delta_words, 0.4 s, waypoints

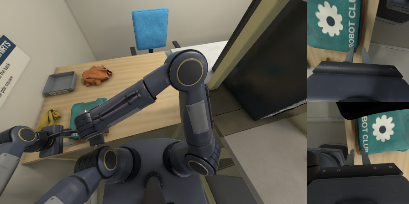R -264 509 135, -33 93 14, -25 -23 94, 22. L -399 512 105, -6 97 22, 25 23 -94, 24. Base. Head -5 58. Camera 585, 0 85 53, 100 0 0

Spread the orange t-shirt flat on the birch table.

R right 2 up 13 near 10 tipnear 5 tipright 1 open 3 L right 2 up 12 near 10 tipnear 5 tipright 1 B500500500
